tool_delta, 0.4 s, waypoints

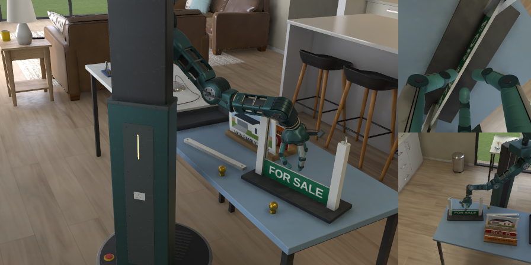R 380 766 1421, 13 98 -14, -72 0 -69, 30, tips 0 -24 152, 20 11 152, -20 12 153. Base. Camera 890, 1 41 91, 100 -3 0

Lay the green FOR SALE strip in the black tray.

R491499549500500500499t500500500i500500500m500500500 B500500500
